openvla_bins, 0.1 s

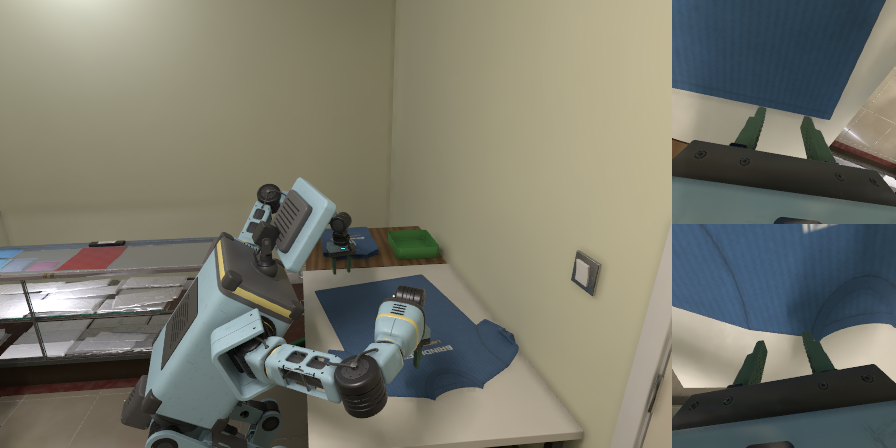R 198 396 1193, 1 94 34, 96 -11 27, 50. L 23 189 1749, 2 94 34, -96 11 -26, 50. Base. Camera 875, -1 -94 -34

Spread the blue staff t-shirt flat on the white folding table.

128 137 131 128 128 128 116 128 137 131 128 128 128 115 128 128 128
